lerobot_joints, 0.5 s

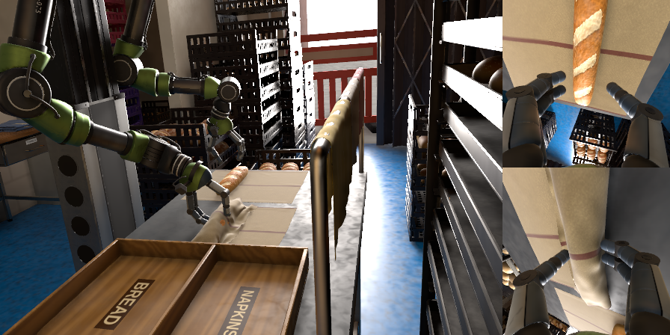R joints -59 -30 91 -79 -52 -72, 306 -110 35, 42 0 -91, -91 1 -42, 44, tips 0 -32 145, 12 29 146, -12 30 146. L joints 16 -32 113 -8 -108 -17, 218 267 86, 21 0 -98, -98 0 -21, 60, tips 0 39 145, 12 -38 147, -12 -38 146. Torso joints 826. Base. Camera 716 -1063 470, -29 91 -29, 96 28 -8
{"right_j1.pos": -58.8, "right_j2.pos": -29.6, "right_j3.pos": 91.3, "right_j4.pos": -78.9, "right_j5.pos": -52.5, "right_j6.pos": -72.4, "right_grip.pos": 35, "right_thumb_x.pos": 0.0, "right_thumb_y.pos": -32.1, "right_thumb_z.pos": 144.7, "right_index_x.pos": 11.5, "right_index_y.pos": 28.6, "right_index_z.pos": 145.6, "right_middle_x.pos": -11.5, "right_middle_y.pos": 30.0, "right_middle_z.pos": 145.7, "left_j1.pos": 16.4, "left_j2.pos": -31.8, "left_j3.pos": 113.0, "left_j4.pos": -7.8, "left_j5.pos": -107.8, "left_j6.pos": -17.1, "left_grip.pos": 48, "left_thumb_x.pos": 0.0, "left_thumb_y.pos": 39.2, "left_thumb_z.pos": 145.4, "left_index_x.pos": 11.5, "left_index_y.pos": -37.7, "left_index_z.pos": 146.5, "left_middle_x.pos": -11.5, "left_middle_y.pos": -38.1, "left_middle_z.pos": 146.3, "t1.pos": 825.5, "forward.pos": 0.0, "left.pos": 0.0, "turn_left.pos": 0.0}

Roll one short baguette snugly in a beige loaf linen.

{"right_j1.pos": -58.7, "right_j2.pos": -29.4, "right_j3.pos": 90.6, "right_j4.pos": -79.2, "right_j5.pos": -52.3, "right_j6.pos": -71.8, "right_grip.pos": 23, "right_thumb_x.pos": 0.0, "right_thumb_y.pos": -8.1, "right_thumb_z.pos": 137.7, "right_index_x.pos": 11.5, "right_index_y.pos": 13.0, "right_index_z.pos": 141.9, "right_middle_x.pos": -11.5, "right_middle_y.pos": 13.7, "right_middle_z.pos": 141.9, "left_j1.pos": 16.4, "left_j2.pos": -31.8, "left_j3.pos": 113.0, "left_j4.pos": -7.8, "left_j5.pos": -107.9, "left_j6.pos": -17.1, "left_grip.pos": 48, "left_thumb_x.pos": 0.0, "left_thumb_y.pos": 39.2, "left_thumb_z.pos": 144.9, "left_index_x.pos": 11.5, "left_index_y.pos": -37.7, "left_index_z.pos": 146.6, "left_middle_x.pos": -11.5, "left_middle_y.pos": -38.5, "left_middle_z.pos": 146.2, "t1.pos": 825.2, "forward.pos": 0.1, "left.pos": 0.0, "turn_left.pos": 0.0}
